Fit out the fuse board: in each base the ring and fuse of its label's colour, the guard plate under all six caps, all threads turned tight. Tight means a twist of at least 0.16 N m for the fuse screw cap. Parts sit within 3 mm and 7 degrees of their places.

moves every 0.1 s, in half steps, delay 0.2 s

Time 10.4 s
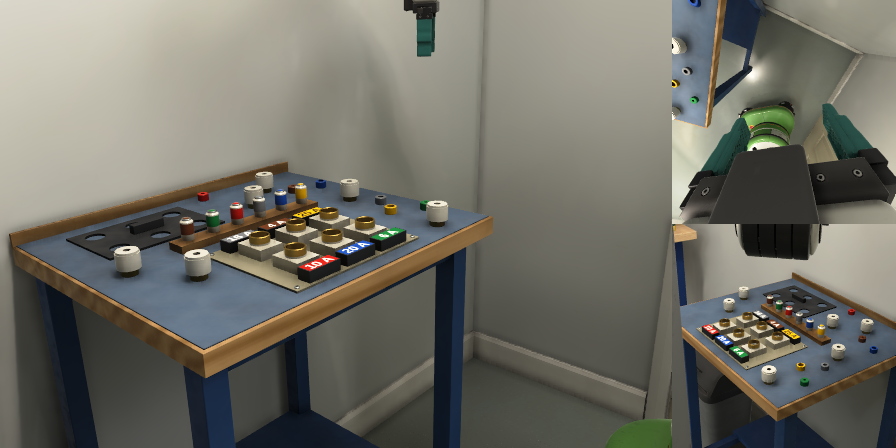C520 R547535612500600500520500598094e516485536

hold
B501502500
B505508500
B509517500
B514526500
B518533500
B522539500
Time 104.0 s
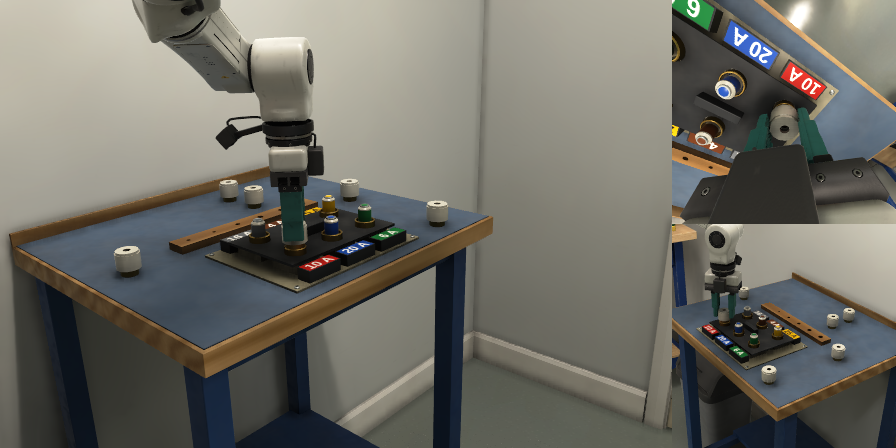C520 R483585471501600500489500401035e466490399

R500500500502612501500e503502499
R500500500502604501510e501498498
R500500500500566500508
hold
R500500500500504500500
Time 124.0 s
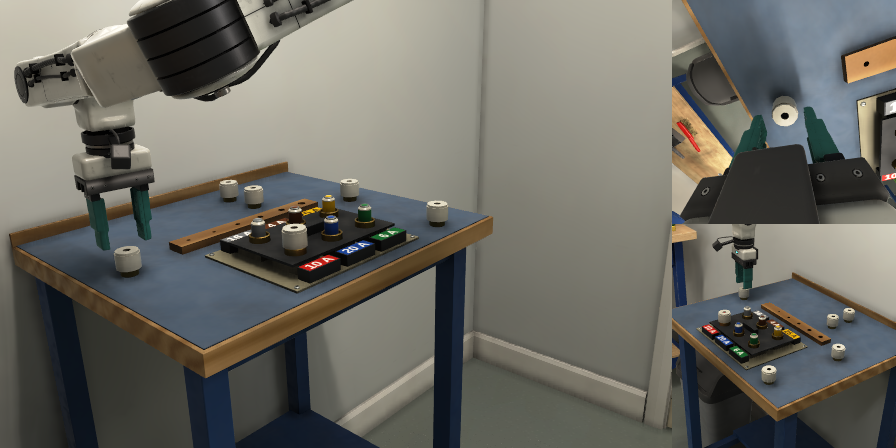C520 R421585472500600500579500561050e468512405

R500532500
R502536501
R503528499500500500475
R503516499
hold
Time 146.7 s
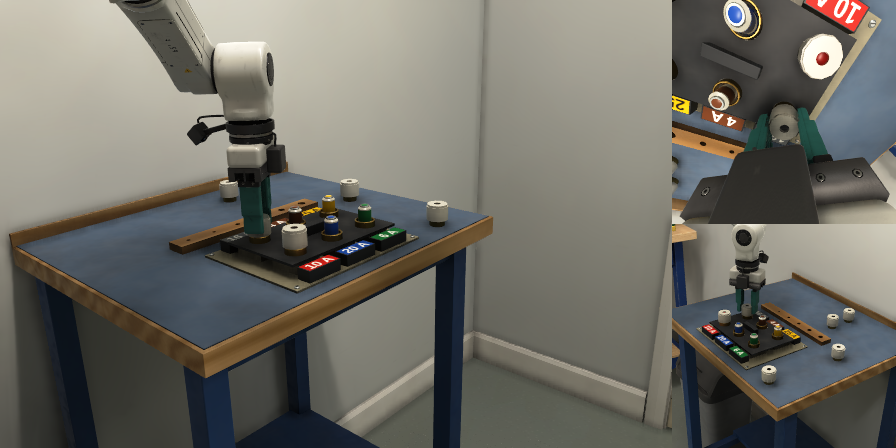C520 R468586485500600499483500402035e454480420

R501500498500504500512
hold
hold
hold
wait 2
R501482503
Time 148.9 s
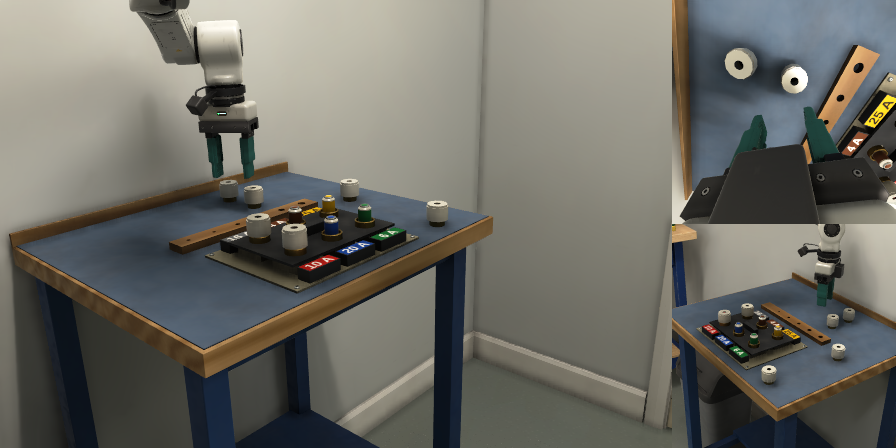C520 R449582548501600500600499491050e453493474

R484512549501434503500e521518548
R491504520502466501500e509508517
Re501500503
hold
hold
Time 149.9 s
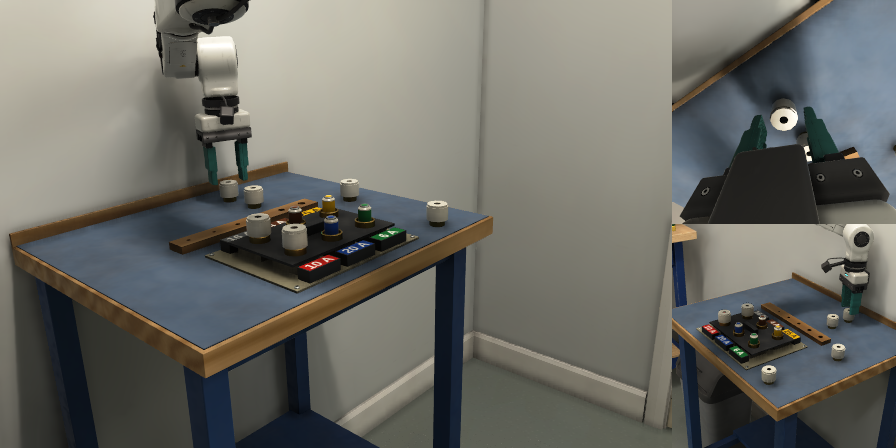C520 R444590562501600500590499545050e458500487

hold
hold
hold
hold
R501494498
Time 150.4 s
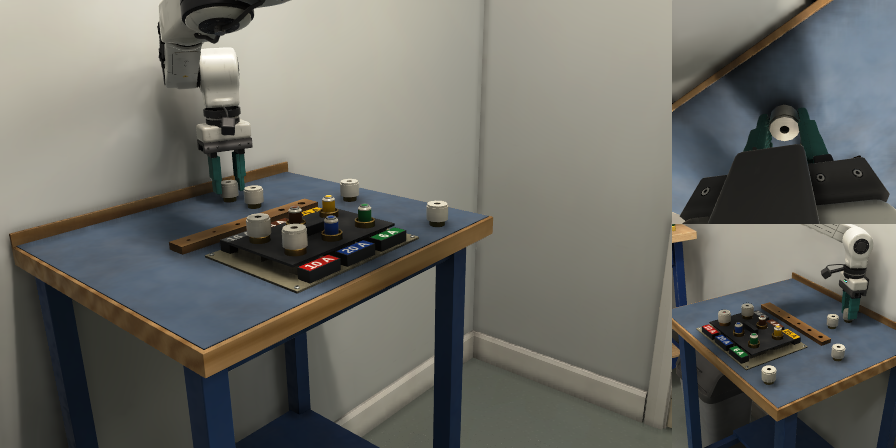C520 R444593562500600500590500545034e459502488

R504468493
R511440483503494499500e476456469
R525426459501464498500e468440443
R541428431498430499500e466440421
R552444410498412499500e469444407
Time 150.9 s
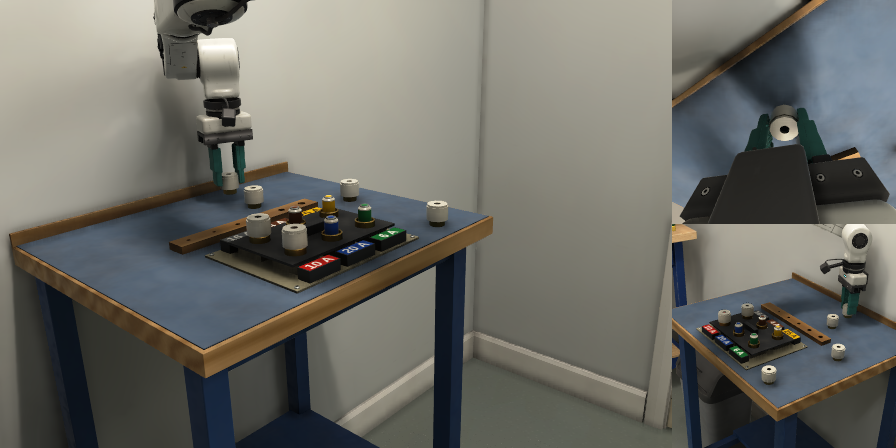C520 R445587560500600500589500546034e457497484

R561460399500406500500e476450404
R565476392499406497500e484464406
R566486390499406497500e491474410
R566494390499404497500e497478416
R568502389498404499500
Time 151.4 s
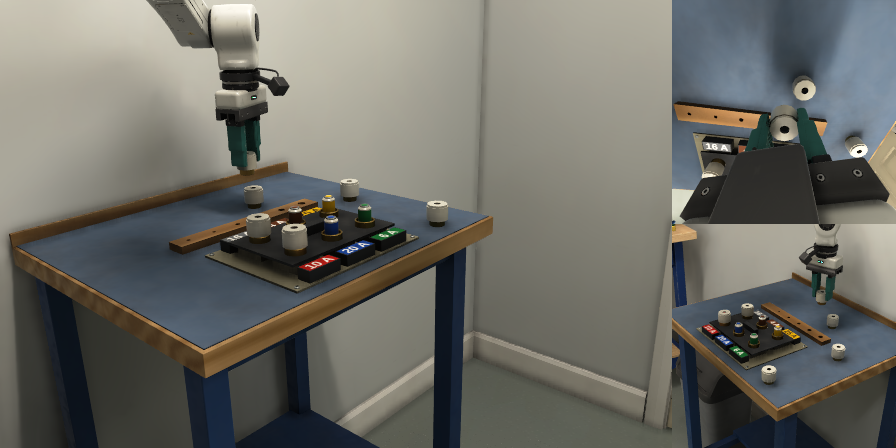C520 R459574537499600501534500594034e449483461

R566506390498404499500
R563510395501406498500e511508415
R553510413501406498500e513514427
R541510434498410499500e512522445
R523510463498440499500e509524464
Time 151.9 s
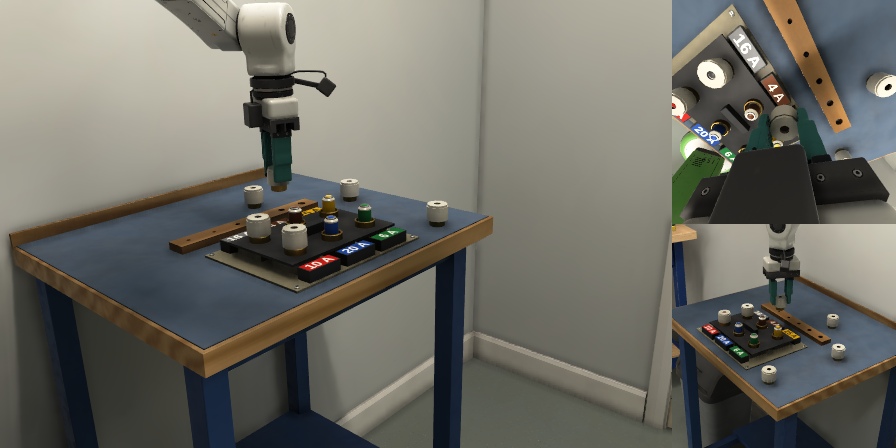C520 R475574508500600501450499587034e450481438

R508508486500476500500e505514487
R503508499e500506500
hold
hold
hold
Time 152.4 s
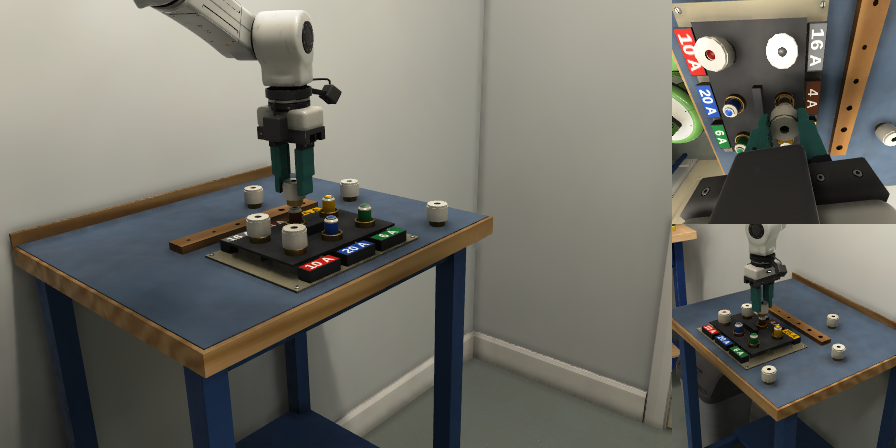C520 R481577499500600500418500557034e451485429

R498514499500494500500
R498528499500488500500
R500532500
R500526500e506534494
R500518500e508534490
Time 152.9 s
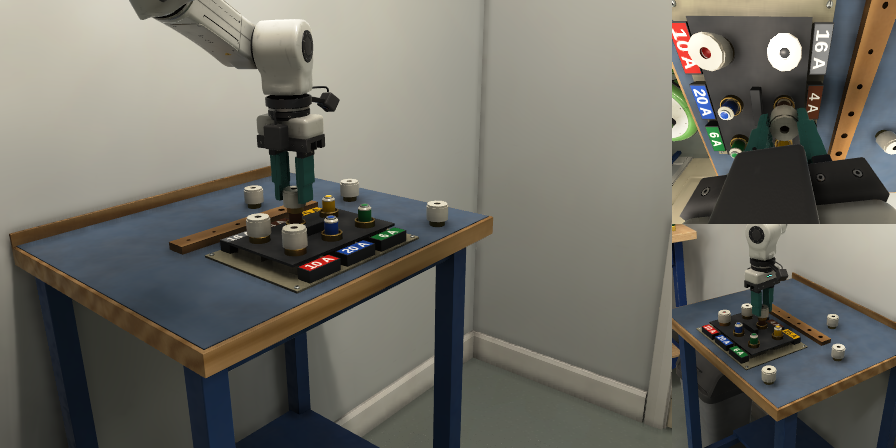C520 R481581499500600500415500553034e452487429

R500512500500508500500e507526492
R500506500500548500500e499496511
R500502500500594500500
R500502500500618500500e487454532
R500502500500622500500
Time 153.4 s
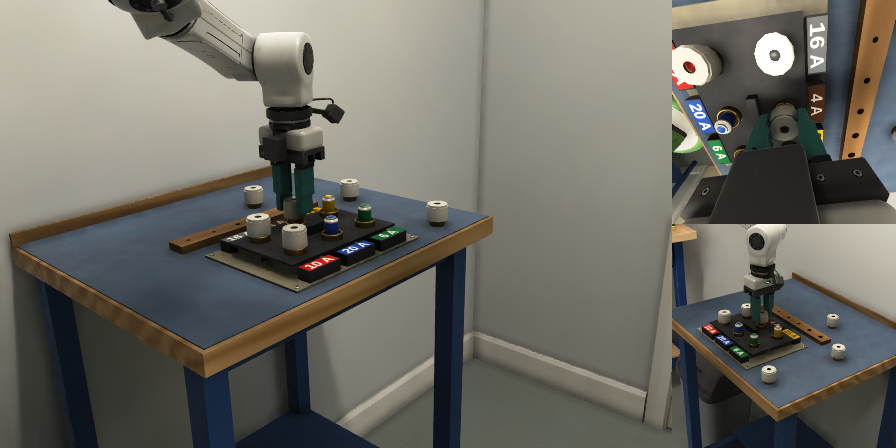C520 R481584499500600500430500571034e452493429

R500502500500622500500e489454535
R500502500500624500500e490452538
R500502500500624500500
R500502500502622501500e496458537
R500502500502622501500
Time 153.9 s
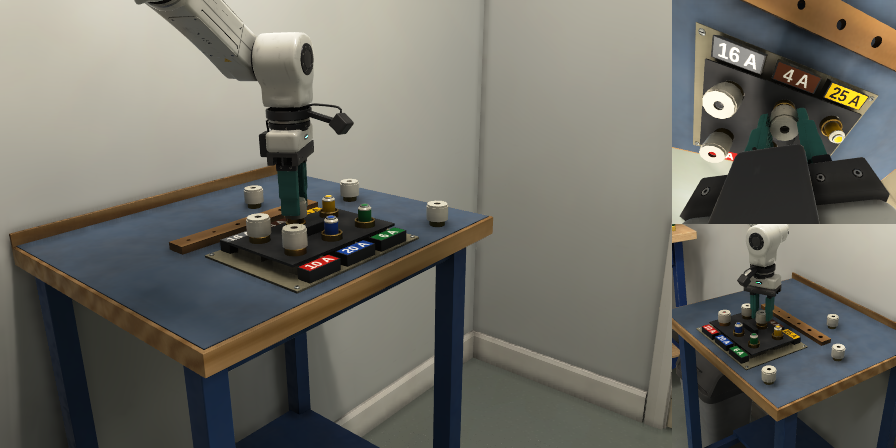C520 R481584499500600500533500595034e450481437

R500502500502622501500e499462538
R500502500502622501500
R500502500500622500500e501466539
R501502498500624500500e503466540
R501500498500624500500
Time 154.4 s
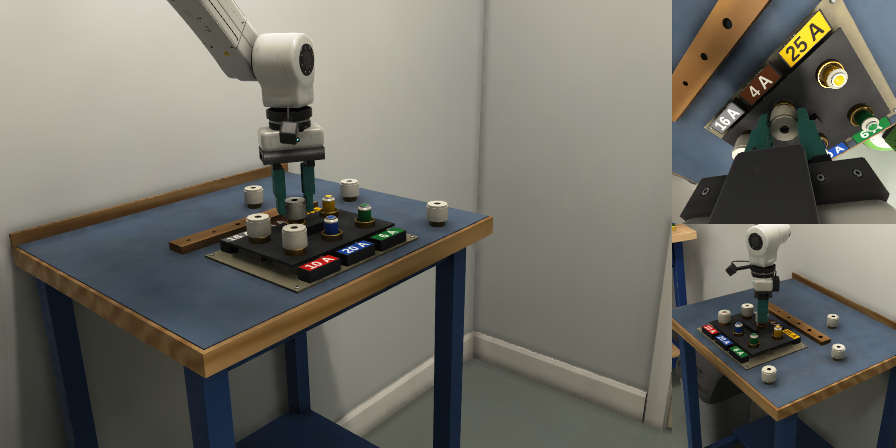C520 R481584499500600500599500513034e449471447

R498500499500622500500e505468537
R498500499500622500500
R498500499500622500500e509472542
R498500499500622500500
R498500499500618500500e503492511
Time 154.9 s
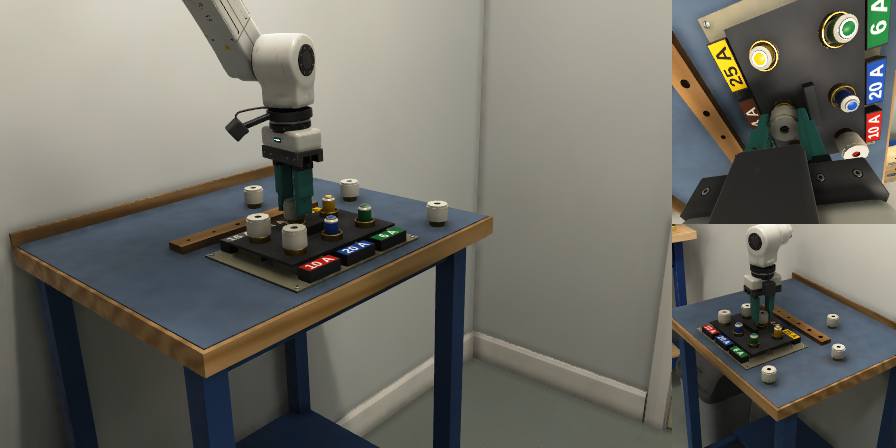C520 R481585499500600500555500416034e450462457

R498500499500612500500
R498500499500610500500e498502495
R498500499500612500500
R498500499500612500500e499504497
R500500500500610500500
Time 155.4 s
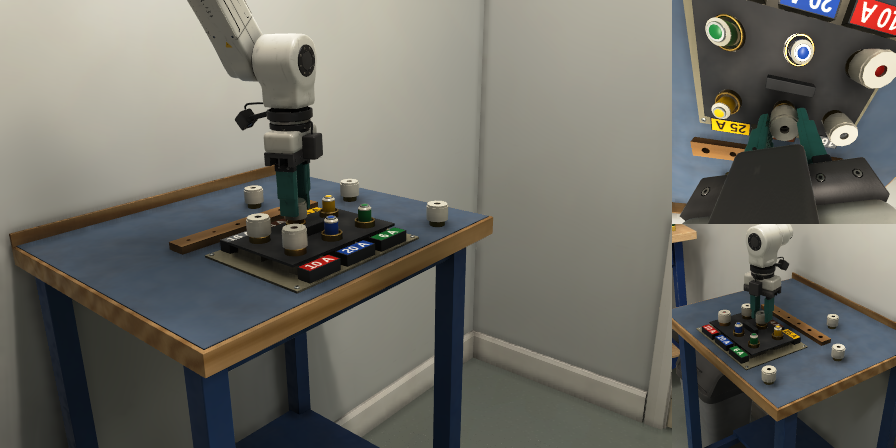C520 R481585499500600500455500411034e451459461

R500500500500610500500e499504497
R500500500500612500500
R500500500500598500510
R500500500500558500500
hold
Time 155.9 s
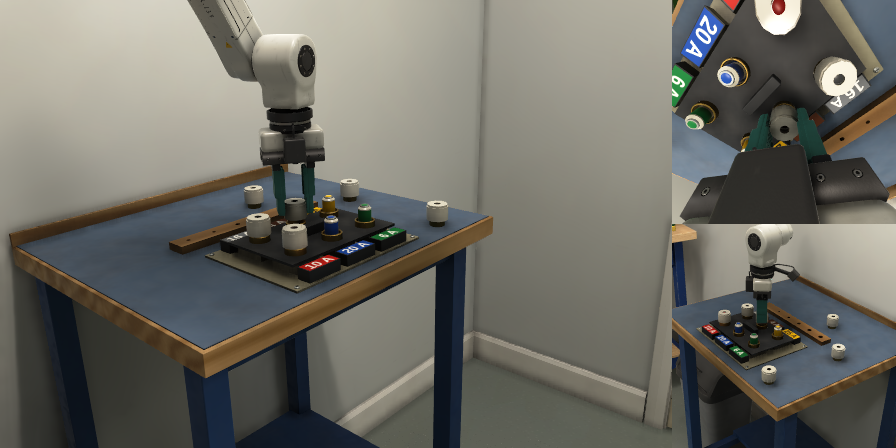C520 R481585499500600499400500498034e452458462

hold
hold
hold
R500500500500486500500e492516473
R500500500500442500500e483564415
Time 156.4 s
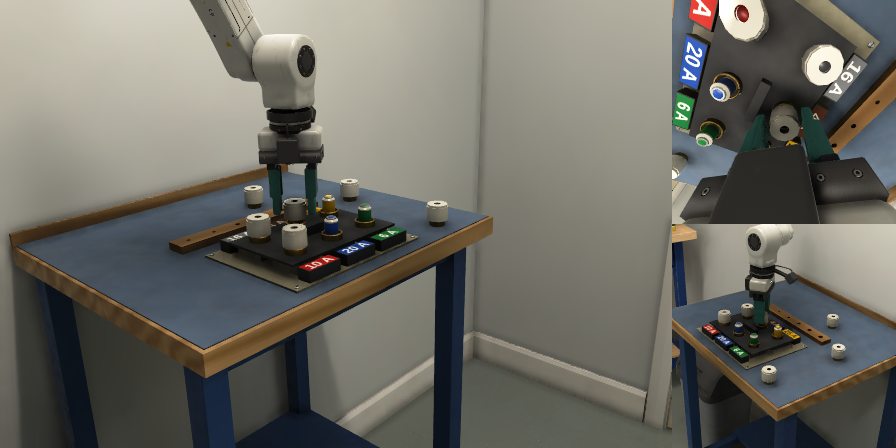C520 R481585499500600500400500507044e452458463

R500500500500398500500e484576402
R500498500500380500500
R501498503500378500500
R500500500502378501500
R500500500500378500500
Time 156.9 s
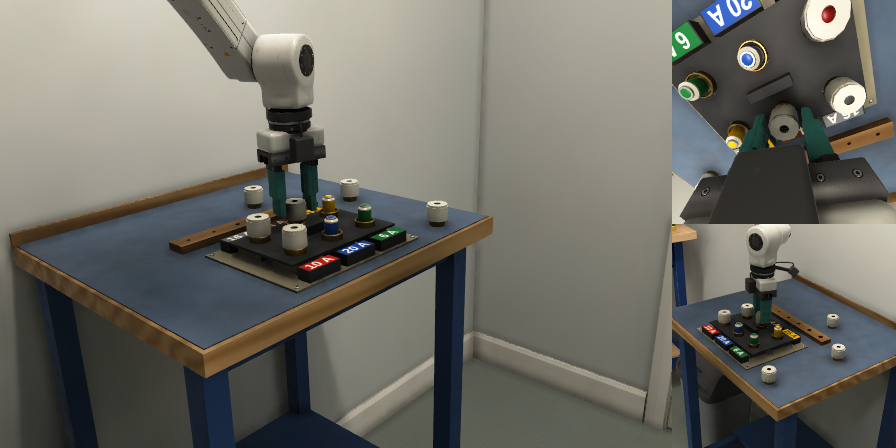C520 R481585499500600499428500430044e449472445

R500500500500378500500e503538465
R500500500500378500500
R500500500500378500500
R502500501500376500500e509546471
R500500500500376500500
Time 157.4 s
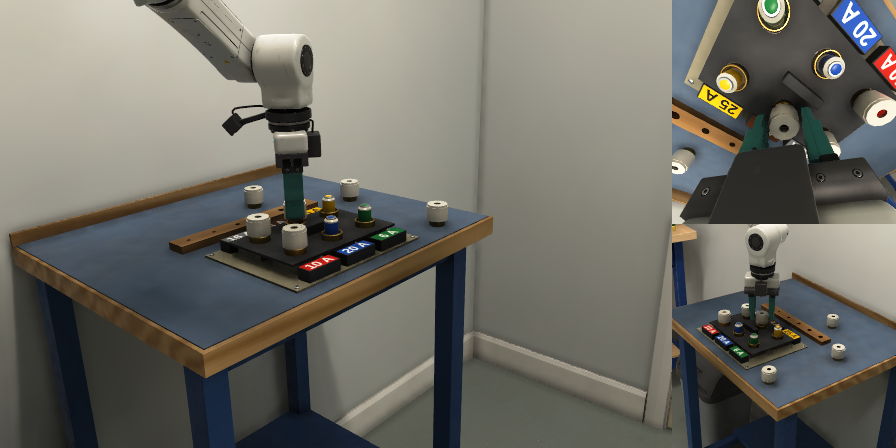C520 R481585499500600500521500402044e450481437

R501498498498378499500e511542472
R500500500498378499500
R499500502500378500500
R500500500500378500500
R501500498500378500500e521550475
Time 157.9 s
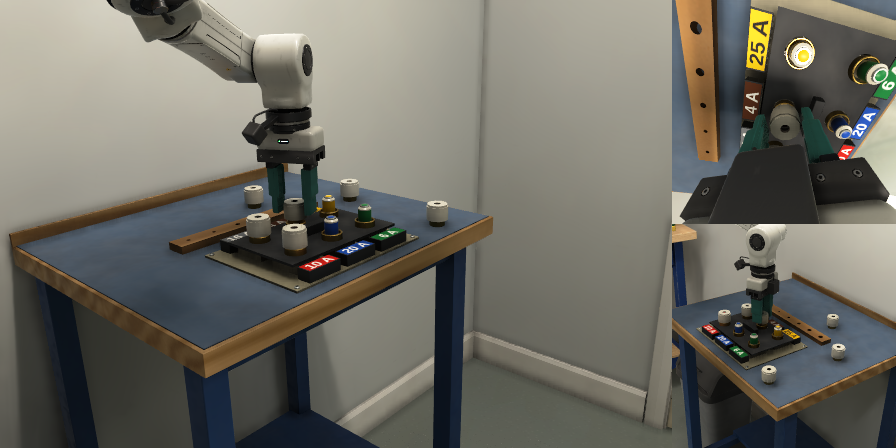C520 R481585499501600500597499476044e453493428

R502500501498378499500
R500498500500378500500
R500500500500378500500
R500500500500378500500e532560484
R500500500498378499500
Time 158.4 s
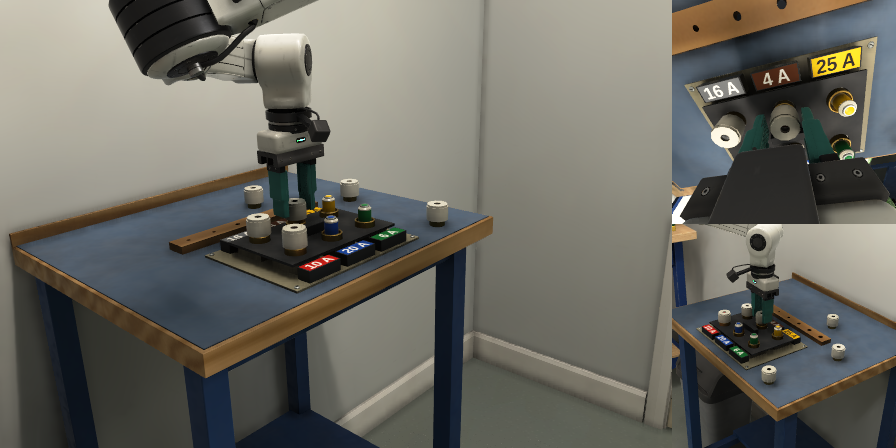C520 R481585499500600501555499584044e461512419

R500498500500378500500
R502500501500378500500e543564492
R502500501500392500482
R500500500500436500500
hold
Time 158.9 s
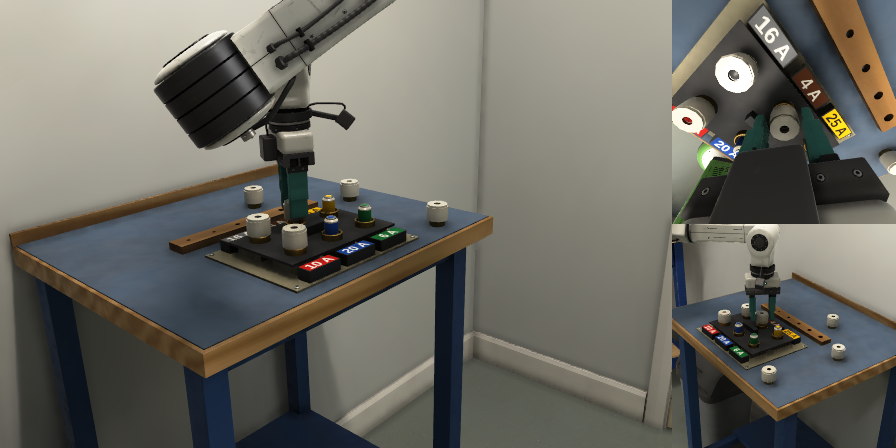C520 R481585499500600500460500591044e469526417

R500500500499498502500
hold
hold
hold
hold
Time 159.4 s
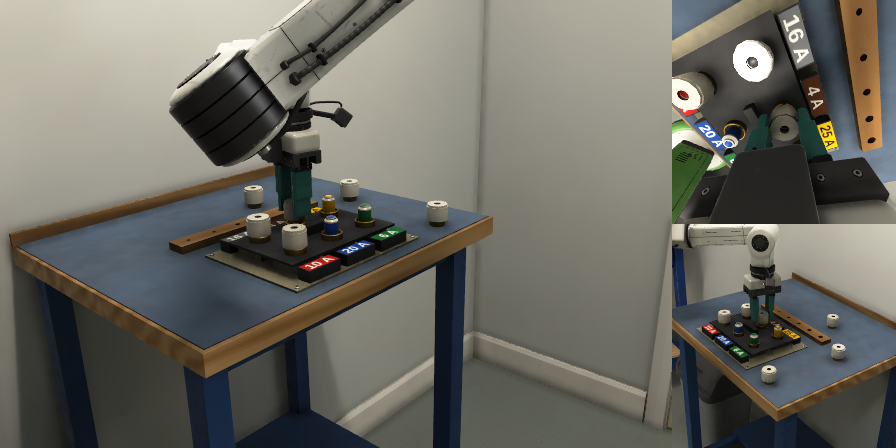C520 R481585499500600500444500583035e472530417

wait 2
R500500500500548500500
R500500500500594500500e460444505
R500500500500614500500
R500500500500616500500
R500500500500616500500e461436517
R500500500500616500500
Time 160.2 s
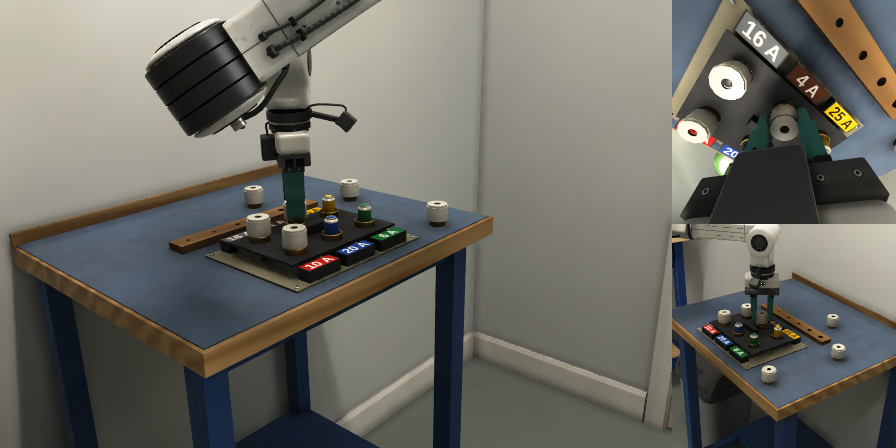C520 R481585499500600500494500600034e466521418

R500500500500616500500
R500500500500616500500e471442523
R500500500500616500500
R501500498500616500500e476444526
R501500498502616501500
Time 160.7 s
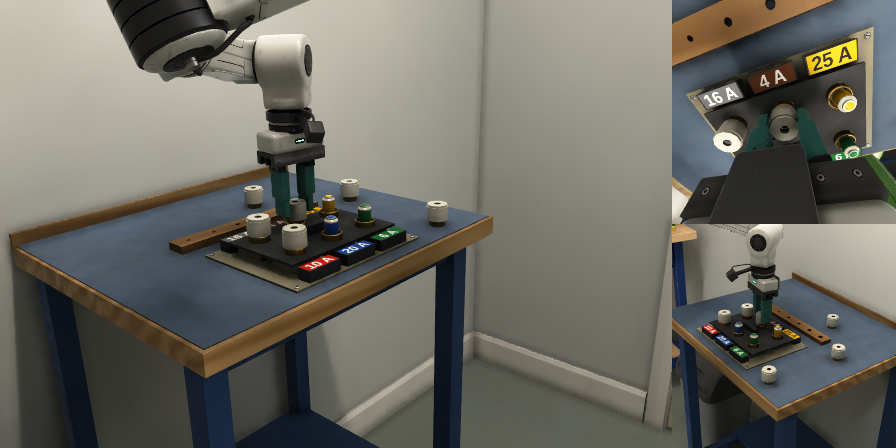C520 R481585499500600500584500554034e457506423

R501500498500616500500
R498500499499616502500e481446530
R498500499499616502500
R498500499499616502500
R498500499502616501500e490452531
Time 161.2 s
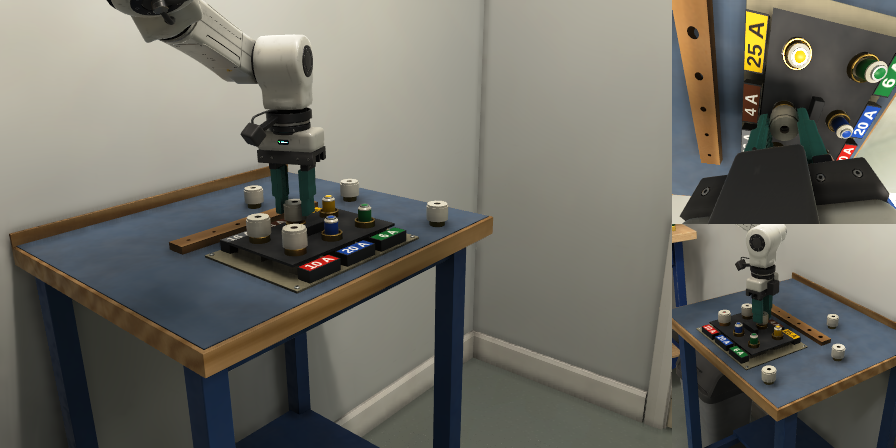C520 R481585499501600500583500444034e451489432

R498500499502616501500
R498500499499616502500
R498500499499616502500
R498500499500616500500e496460539
R498500499500616500500
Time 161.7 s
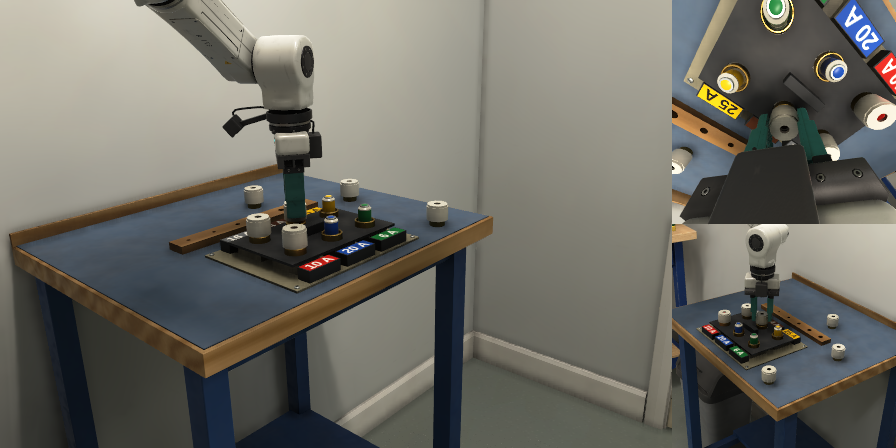C520 R481585499500600500491500400034e449478440

R498500499502616501500
R500500500502616501500e500462537
R500500500500608500510
R500500500500570500509
hold
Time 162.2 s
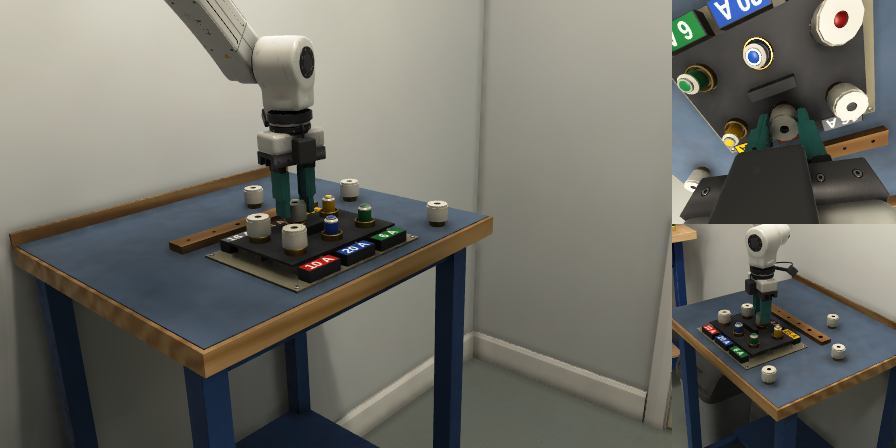C520 R481585499500600500414500449034e449470448

hold
R500500500500492500500e500512488
R500500500500450500500e498538458
R500498500500404500500
R500498500500382500500
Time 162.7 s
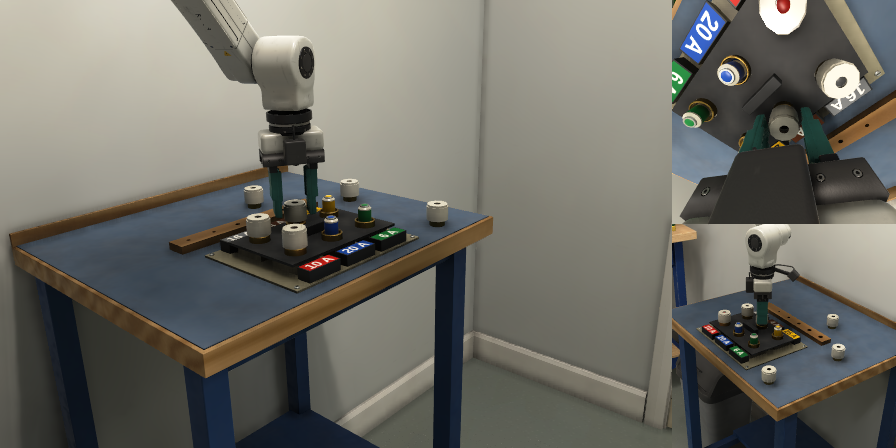C520 R481586499500600500404500472043e449471447

R502500501500378500500
R500500500500378500500
R500500500500378500500e507542467
R500500500500378500500
R500500500498378499500
